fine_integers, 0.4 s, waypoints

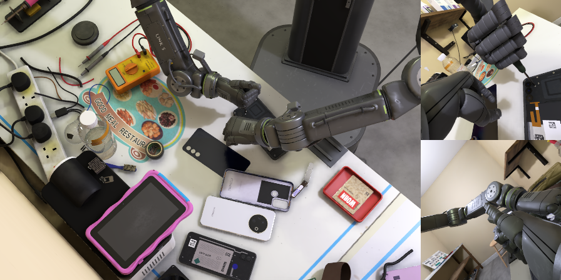R 380 -74 126, -63 78 4, 77 62 18, 0, tips 59 77 67, 19 36 49, 5 34 44, -10 33 39, -23 30 41. L 496 -110 38, 0 -21 -98, 0 98 -21, 6, tips 13 -26 104, 13 -53 105, 6 -37 63, -8 -34 55, -18 -33 50. Base. Camera 1045 67 1380, -36 -16 -92, -34 94 -3
38024,-7441,12640,-5551,-14919,-8415,0,5892,7749,6722,1921,3551,4923,493,3440,4351,-987,3334,3931,-2341,2992,4105,49551,-11020,3840,45,-31236,3282,614,1251,-2636,10408,1284,-5348,10539,551,-3673,6260,-825,-3366,5534,-1756,-3316,4976,0,0,0

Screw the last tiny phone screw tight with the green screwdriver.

40196,-6138,12367,-9399,-13699,-12021,0,5408,8055,6709,1872,3704,4696,474,3676,4411,-1007,3494,3897,-2355,3093,3986,49577,-11056,3818,45,-31230,3280,583,1246,-2629,10410,1265,-5272,10472,548,-3668,6259,-829,-3361,5531,-1733,-3313,4974,7,8,3
